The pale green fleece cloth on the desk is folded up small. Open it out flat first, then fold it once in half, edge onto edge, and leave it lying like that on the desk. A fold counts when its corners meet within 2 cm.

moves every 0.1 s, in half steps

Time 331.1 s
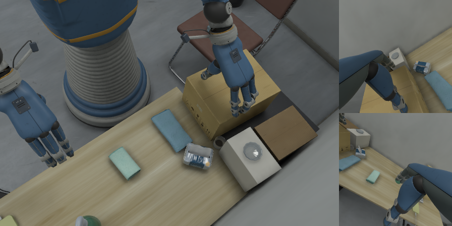C564 R421736338500600500561500420154t526483696i537667699m507668700r478668694e393573412 L565738381500600500439500579153t526517696i537333698m507332700r478331694e511592477

R500496504 L500498504
Li499500500m500503500
Li496500500m500531498r500517502
Li493500499m501569477r500566490
Li492500499m503585440r502593454
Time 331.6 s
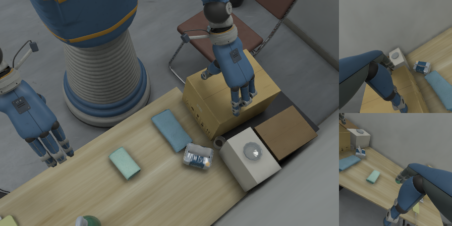C564 R421736338500600500561500420154t526483696i537667699m507668700r478668694e393573412 L565738381500600500439500579131t526517696i531334698m508388686r478379690e512592477

Li494500499m503561433r504578417
Lm503525453r504535427
Lm501506482
Lm500502490
Lm500500493
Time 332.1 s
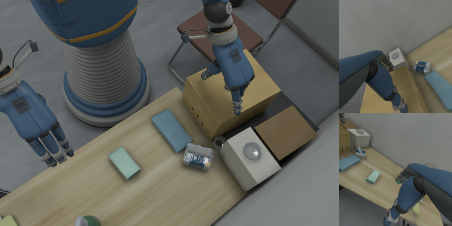C564 R421736338500600500561500420154t526483696i537667699m507668700r478668694e393573412 L565738381500600500439500579110t527518696i527334697m510430623r482435607e512592477

Lr500500499
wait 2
Ri499500500m500496500
Ri496500500m500469496r500480502
Ri493500499m501425472r500439490
Ri491500499m503414435r502404449
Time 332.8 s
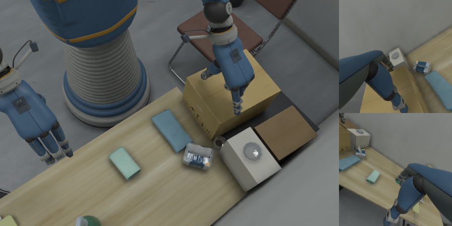C564 R421736338500600500561500420139t526483696i533666698m507628693r478641694e393573412 L565738381500600500439500579110t527518696i527334697m511430620r482435607e512592477

Rm504442430r504422422
Rm503479453r503463433
hold
Rm500499494r501498489
Rr500501493
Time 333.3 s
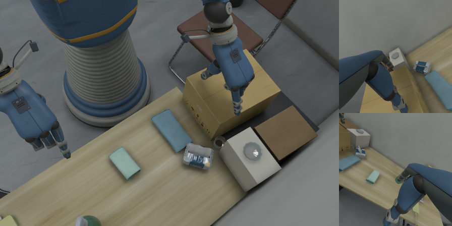C564 R421736338500600500561500420111t526482696i527667697m511570621r482563612e393573412 L565738381500600500439500579110t527518696i527334697m511430620r482435607e512592477

hold
hold
hold
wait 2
R510504501t500503501i500489502 L488496501496498504500t500497501i499511502
R524514500t500511502i500481502 L474496498491496509500t500489502i500520503
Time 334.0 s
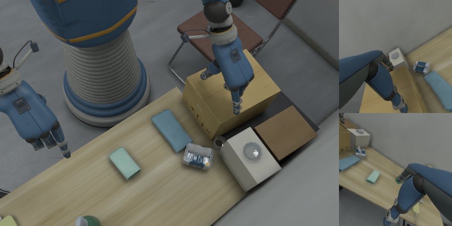C564 R421736338500600500561500420108t527483696i527664698m511570620r481564607e393574412 L565738381499600500439500579108t527517696i527336698m511430620r482435607e512592477

R546530500500498500500t500512501i500483501 L453496496485494513500t500488502i500518502
R562540499t500511500i500487500 L437498493479492518500t500489500i500513500
R574548500t500511500i500487500 L423498490476490524500t500490500i500510500
R578552497498498500500t500513500i500487500 L415498489474488526500t500490500i500511500
R582554499t500513500i500487500 L413498491474488528500t500488500i500512500e479506490
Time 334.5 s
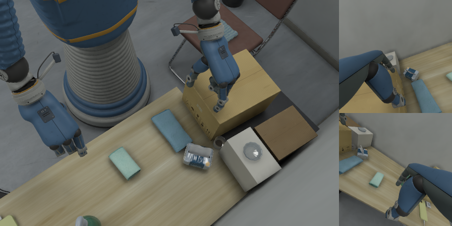C564 R436747337500600501562501421071t527505698i527635700m511570620r481564607e409582408 L548737377483597481433503574074t527497698i527364700m511430620r482435607e498592474

R584554497498496500500t500512500i500487500 L411500491474488528500t500489500i500511500e500504496
R584554497t500511500i500488500 L413500489474490528500t500490500i500511500e522502500
R584554497t500511500i500488500 L413500489474490528500t500490500i500512500e536506501
R584554497498498498500t500511500i500488500 L411500487474490528500t500490500i500512500e548508500
R582552497498498500500t500510500i501489500 L409502490474490530500t499490500i500512500e562512501
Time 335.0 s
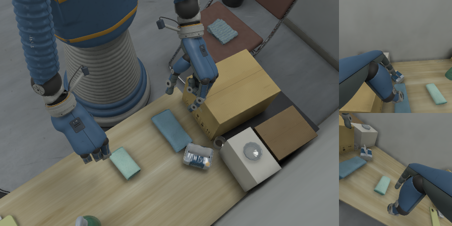C564 R455761335499600502563502422044t527523698i527615700m511570619r481564607e427595405 L527737373468585459425504566048t527480698i527382700m511430620r482435607e495592474

R580550497t500510500i501489500 L411502489474490528500t500490500i501512500e576516498
R572546498498498498500t500510500i501489500 L419502489476492528500t500490500i501506500e588522497
R558536499t500511500i501489500 L435500491482494522500t500489500i500505500e590526496
R542526498498498498500t500513500i500495500 L453500494487496517500t500487500i500502500e584526499
R524512500t500513500i500495500 L472498498493500511500t500496499i500505499
